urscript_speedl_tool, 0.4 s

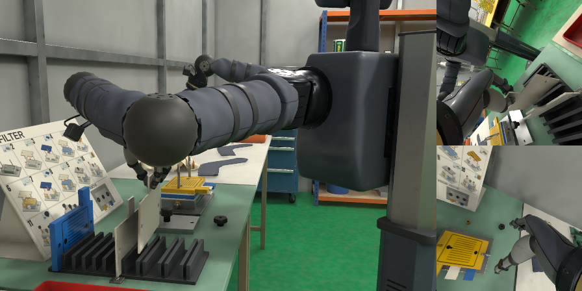R -123 177 1351, 10 98 -17, -91 16 38, 96, tips 15 -12 123, 21 106 124, 4 106 125, -13 107 122, -28 104 102. L -138 216 827, 6 91 41, -99 -1 16, 0, tips 15 -40 123, 23 -53 125, 7 -52 125, -10 -41 59, -21 -39 54. Base. Camera 398, 0 17 99, 100 -1 0

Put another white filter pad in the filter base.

speedl(in_tool([0.000, 0.000, 0.000, 0.00, 0.00, 0.00]), a=5) # right
rq_move(0) # right
set_thumb([0.000, 0.000, 0.000]) # right
set_index([0.000, 0.000, 0.000]) # right
set_middle([0.000, 0.000, 0.000]) # right
set_ring([0.000, 0.000, 0.000]) # right
set_little([0.000, 0.000, 0.000]) # right
speedl(in_tool([-0.199, -0.004, -0.069, -0.30, 0.00, 0.13]), a=5) # left
rq_move(255) # left
set_thumb([0.000, 0.000, 0.000]) # left
set_index([0.000, 0.000, 0.000]) # left
set_middle([0.000, 0.000, 0.000]) # left
set_ring([0.000, 0.000, 0.000]) # left
set_little([0.000, 0.000, 0.000]) # left
set_base([0.000, 0.000, 0.000])
